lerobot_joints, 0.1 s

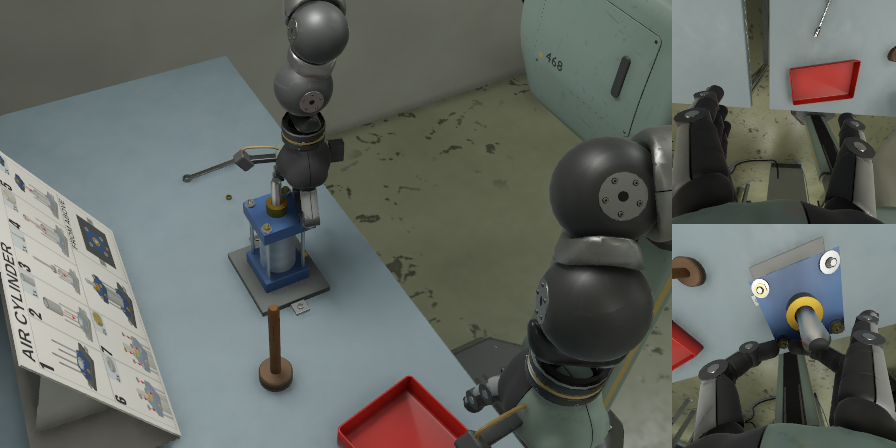R joints 115 28 -121 112 -65 14 -85, 489 -135 155, 0 0 -100, -25 -97 0, 9, tips 0 -14 129, 23 87 142, 0 12 131, -23 90 139. L joints -33 139 32 90 -77 39 -148, 537 401 340, 0 0 -100, 0 -100 0, 126, tips 0 76 145, 23 -74 147, 0 -74 147, -23 -74 147. Torso joints 815. Base. Camera 866 606 996, -35 -60 -72, -88 47 4
{"right_j1.pos": 115.2, "right_j2.pos": 28.1, "right_j3.pos": -120.7, "right_j4.pos": 111.5, "right_j5.pos": -64.9, "right_j6.pos": 14.0, "right_j7.pos": -85.0, "right_grip.pos": 7, "right_thumb_x.pos": 0.0, "right_thumb_y.pos": -14.1, "right_thumb_z.pos": 129.0, "right_index_x.pos": 23.0, "right_index_y.pos": 86.6, "right_index_z.pos": 141.5, "right_middle_x.pos": 0.0, "right_middle_y.pos": 12.2, "right_middle_z.pos": 131.1, "right_ring_x.pos": -23.0, "right_ring_y.pos": 89.8, "right_ring_z.pos": 138.9, "left_j1.pos": -33.0, "left_j2.pos": 138.7, "left_j3.pos": 32.3, "left_j4.pos": 90.4, "left_j5.pos": -77.2, "left_j6.pos": 38.9, "left_j7.pos": -147.6, "left_grip.pos": 100, "left_thumb_x.pos": 0.0, "left_thumb_y.pos": 75.7, "left_thumb_z.pos": 144.9, "left_index_x.pos": 23.0, "left_index_y.pos": -74.1, "left_index_z.pos": 146.5, "left_middle_x.pos": 0.0, "left_middle_y.pos": -74.1, "left_middle_z.pos": 146.5, "left_ring_x.pos": -23.0, "left_ring_y.pos": -74.1, "left_ring_z.pos": 146.5, "t1.pos": 815.1, "forward.pos": 0.0, "left.pos": 0.0, "turn_left.pos": 0.0}

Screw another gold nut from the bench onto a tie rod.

{"right_j1.pos": 115.8, "right_j2.pos": 27.8, "right_j3.pos": -121.5, "right_j4.pos": 111.5, "right_j5.pos": -64.1, "right_j6.pos": 14.5, "right_j7.pos": -94.6, "right_grip.pos": 7, "right_thumb_x.pos": 0.0, "right_thumb_y.pos": -14.6, "right_thumb_z.pos": 129.1, "right_index_x.pos": 23.0, "right_index_y.pos": 96.4, "right_index_z.pos": 134.1, "right_middle_x.pos": 0.0, "right_middle_y.pos": 12.1, "right_middle_z.pos": 131.1, "right_ring_x.pos": -23.0, "right_ring_y.pos": 100.0, "right_ring_z.pos": 131.5, "left_j1.pos": -33.0, "left_j2.pos": 138.7, "left_j3.pos": 32.3, "left_j4.pos": 90.4, "left_j5.pos": -77.2, "left_j6.pos": 38.9, "left_j7.pos": -147.6, "left_grip.pos": 100, "left_thumb_x.pos": 0.0, "left_thumb_y.pos": 75.7, "left_thumb_z.pos": 144.9, "left_index_x.pos": 23.0, "left_index_y.pos": -74.1, "left_index_z.pos": 146.5, "left_middle_x.pos": 0.0, "left_middle_y.pos": -74.1, "left_middle_z.pos": 146.5, "left_ring_x.pos": -23.0, "left_ring_y.pos": -74.1, "left_ring_z.pos": 146.5, "t1.pos": 815.1, "forward.pos": 0.0, "left.pos": 0.1, "turn_left.pos": 0.0}
